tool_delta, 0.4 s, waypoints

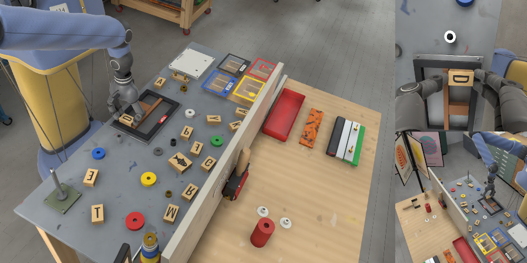R -176 893 872, 2 100 0, -88 2 47, 54, tips 0 -39 177, 15 37 178, -15 38 178. Base. Camera 938, 8 73 68, 99 -11 0

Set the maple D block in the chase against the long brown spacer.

R482502474507499487521t500489500i500511500m500511500 B500500500
